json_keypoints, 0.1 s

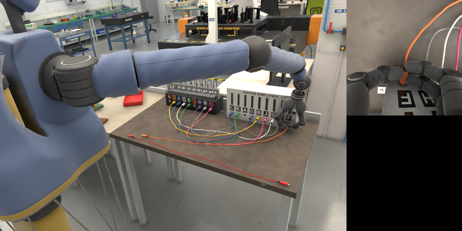R 915 -666 35, 3 16 -99, -13 98 15, 3, tips 0 -13 158, 15 11 158, -15 13 160. Base. Camera -345 -898 779, 70 55 -47, 57 -81 -10
{"arm": {"points": [910.6, -684.7, 153.7, 916.0, -677.0, 33.6, 913.1, -654.9, 37.0], "thumb": [0.0, -12.9, 157.9], "index": [15.2, 10.9, 158.3], "middle": [-15.2, 13.5, 159.6]}, "base": [0.0, 0.0, 0.000]}

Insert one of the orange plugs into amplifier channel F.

{"arm": {"points": [920.7, -682.3, 152.3, 926.0, -674.4, 32.2, 923.4, -654.8, 35.1], "thumb": [0.0, 8.0, 141.9], "index": [15.2, -5.7, 148.5], "middle": [-15.2, -7.0, 147.3]}, "base": [-0.1, 0.0, -0.001]}
